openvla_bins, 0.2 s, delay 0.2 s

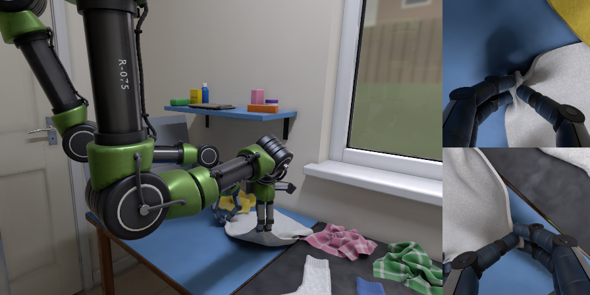R 112 218 760, 0 97 23, 6 23 -97, 0, tips 0 -4 141, 12 5 144, -12 6 144. L 16 241 941, -1 97 23, 99 -3 16, 1, tips 0 9 142, 12 -9 144, -12 -10 145. Base. Camera 467, 1 -98 -22

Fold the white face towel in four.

123 121 127 134 130 124 0 128 128 128 128 128 128 128 128 128 119 111 126 134 131 124 0 128 128 128 128 128 128 128 128 128 128 128 128
